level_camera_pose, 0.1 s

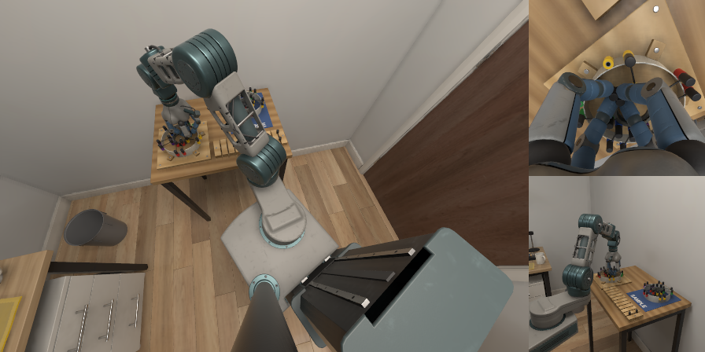R -330 591 520, 0 100 0, -92 0 -39, 19, tips 0 -19 156, 12 0 157, 0 18 157, -11 0 157. Base. Camera 651, 0 89 46, 100 0 0
R418648380500600500408500461019t500500500i500500500m500500500r500500500 B500500500

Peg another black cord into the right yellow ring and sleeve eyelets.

R418648380500600500408500461004t500505498i491500496m500490496r508500496
